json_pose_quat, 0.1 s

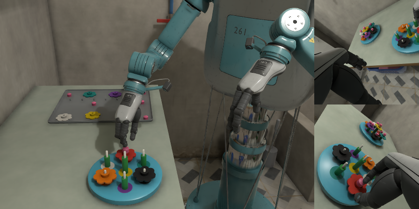R 517 -141 853, 3 1 -100, 95 32 3, 14, tips 15 25 125, 15 66 124, 7 44 74. L 387 132 990, 0 0 -100, -100 0 0, 96, tips 15 12 123, 21 -106 124, 4 -106 125. Base. Camera 931 357 1290, -65 -61 -44, -69 72 2
{"right": {"position": [0.517, -0.141, 0.853], "rotation": [0.009, 0.585, 0.811, 0.012], "gripper": 0.014, "thumb": [0.015, 0.025, 0.125], "index": [0.015, 0.066, 0.124], "middle": [0.007, 0.044, 0.074]}, "left": {"position": [0.387, 0.132, 0.990], "rotation": [0.000, 0.708, -0.707, 0.000], "gripper": 0.096, "thumb": [0.015, 0.012, 0.123], "index": [0.021, -0.106, 0.124], "middle": [0.004, -0.106, 0.125]}, "base": [0.000, 0.000, 0.000]}

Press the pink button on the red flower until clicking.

{"right": {"position": [0.515, -0.141, 0.858], "rotation": [0.000, 0.584, 0.812, -0.001], "gripper": 0.017, "thumb": [0.015, 0.026, 0.124], "index": [0.015, 0.070, 0.126], "middle": [0.006, 0.044, 0.074]}, "left": {"position": [0.388, 0.132, 0.990]}}
